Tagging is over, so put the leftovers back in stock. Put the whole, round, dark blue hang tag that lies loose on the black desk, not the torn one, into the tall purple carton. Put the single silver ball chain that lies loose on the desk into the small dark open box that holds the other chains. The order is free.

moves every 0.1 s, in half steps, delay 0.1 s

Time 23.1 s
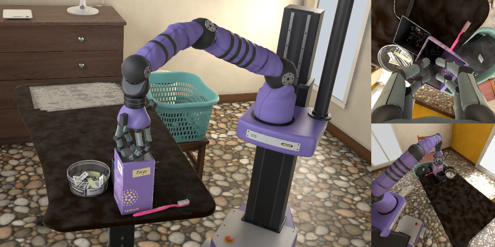C526 R476665532500600500582500442011t519486646i518513646m482513646r482487647e521595602

R500446500
R501456502
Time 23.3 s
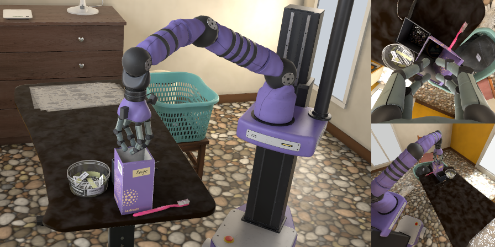C526 R476660532499600500582500442011t519486646i518513646m482513646r482487647e522593601

R500470500
R500486500
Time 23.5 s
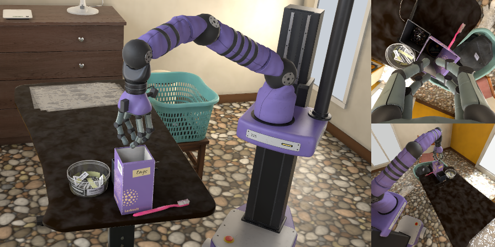C526 R476655532499600500582500442011t519486646i518513646m482513646r482487647e523591601

hold
hold
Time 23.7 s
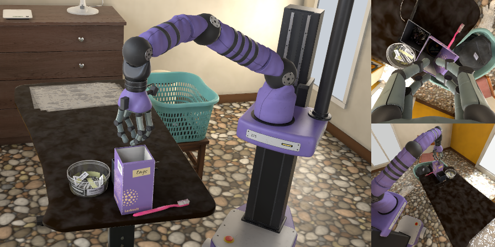C526 R476654532500600500582500442011t519486646i518513646m482513646r482487647e523591601

hold
Rt500499501i500502501m500502501r500499501
Rt500488504i500512504m500512504r500488504
Rt500470506i500533506m500533506r500467506
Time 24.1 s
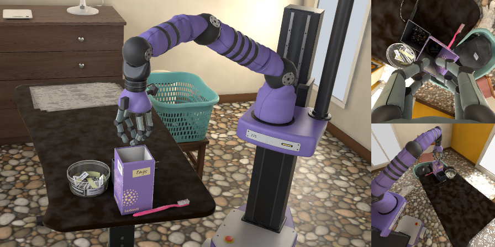C526 R476655532500600500582500442011t519486646i518513646m482513646r482487647e523591601

Rt500451502i500550502m500550502r500450502
Rt500454497i500549496m500549496r500451496
